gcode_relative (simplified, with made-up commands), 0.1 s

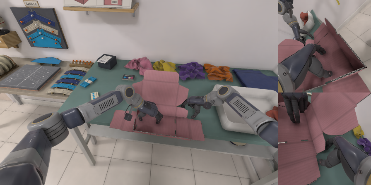R 644 -194 816, -10 11 -99, 68 74 1, 43, tips 15 18 125, 24 76 125, 6 76 125, -10 40 66, -21 39 60. L 566 20 817, 16 -1 -99, -2 100 -1, 72, tips 15 -2 124, 23 -89 125, 6 -91 125, -10 -40 66, -22 -39 60. Base. Head 8 42. Camera 113 12 1420, 74 10 -67, 14 -99 0

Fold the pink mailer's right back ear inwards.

T1 G91 G1 X-12.6 Y-0.5 Z4.9 A1.0 B-0.9 C1.4 S43.2
T2 G91 G1 X0.0 Y0.0 Z0.0 A0.0 B0.0 C0.0 S73.8
